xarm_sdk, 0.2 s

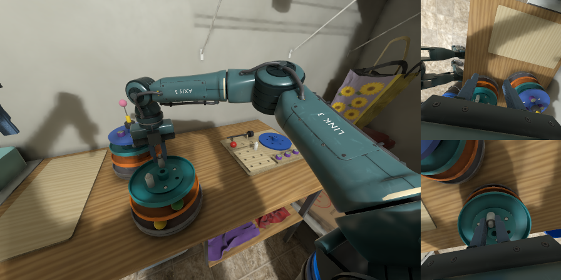R 503 -12 170, 1 0 -100, 1 -100 0, 19. L 461 252 331, 0 -1 -100, 100 0 0, 54. Base. Camera 112 -33 463, 78 -31 -54, -37 -93 0
right.set_servo_cartesian([503.4, -11.5, 169.9, -179.9, -0.4, 0.4])
right.set_gripper_position(144)
left.set_servo_cartesian([461.3, 252.5, 330.7, 179.9, 0.4, 89.8])
left.set_gripper_position(417)
base.move(0.0, 0.0, 0.0)

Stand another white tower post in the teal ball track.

right.set_servo_cartesian([503.5, -11.5, 162.7, -179.9, -0.4, 0.3])
right.set_gripper_position(106)
left.set_servo_cartesian([461.5, 252.7, 330.7, 179.9, 0.4, 89.8])
base.move(-0.1, 0.0, 0.0)
